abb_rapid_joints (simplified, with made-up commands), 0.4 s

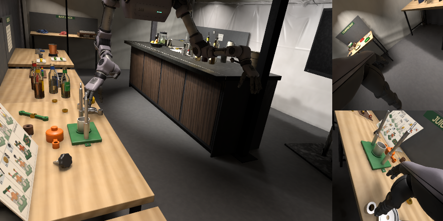R joints -24 6 97 -30 -56 70, 303 -383 84, -1 0 -100, 60 -80 -1, 92, tips 15 -7 124, 25 100 125, 5 101 125, -11 40 66, -27 37 59. L joints 21 21 79 23 -64 -4, 592 424 231, 0 0 -100, -100 0 0, 96, tips 15 12 123, 26 -105 124, 5 -106 125, -16 -106 122, -40 -102 103. Torso joints 664. Base. Camera 1578 -641 548, -82 46 -35, 45 89 11
T_ROB_R: MoveAbsJ [-23.7,6.2,97.2,-29.7,-55.6,69.7], v10, fine, tool0;
T_ROB_R: g_MoveTo 92.5;
T_ROB_R: Set_thumb [15.1,-6.9,124.5];
T_ROB_R: Set_index [25.4,100.3,125.5];
T_ROB_R: Set_middle [5.0,100.8,125.5];
T_ROB_R: Set_ring [-11.3,40.1,65.9];
T_ROB_R: Set_little [-27.0,37.5,59.2];
T_ROB_L: MoveAbsJ [21.3,20.9,79.1,22.5,-64.2,-4.3], v10, fine, tool0;
T_ROB_L: g_MoveTo 96.0;
T_ROB_L: Set_thumb [15.0,12.0,123.1];
T_ROB_L: Set_index [25.9,-105.4,124.4];
T_ROB_L: Set_middle [5.0,-106.2,125.3];
T_ROB_L: Set_ring [-16.1,-106.3,121.7];
T_ROB_L: Set_little [-39.7,-102.0,103.2];
Set_torso [664.5];
Set_base [0.0,0.0,0.0];

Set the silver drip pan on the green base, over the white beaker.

T_ROB_R: MoveAbsJ [-34.1,9.4,95.6,-32.6,-44.8,77.3], v300, fine, tool0;
T_ROB_R: g_MoveTo 92.0;
T_ROB_R: Set_thumb [15.3,-6.8,124.5];
T_ROB_R: Set_index [25.7,100.6,125.5];
T_ROB_R: Set_middle [5.0,101.0,125.5];
T_ROB_R: Set_ring [-11.7,40.1,66.0];
T_ROB_R: Set_little [-26.6,37.5,59.3];
T_ROB_L: MoveAbsJ [21.3,20.9,79.1,22.4,-64.1,-4.3], v10, fine, tool0;
Set_base [0.0,-0.1,0.0];
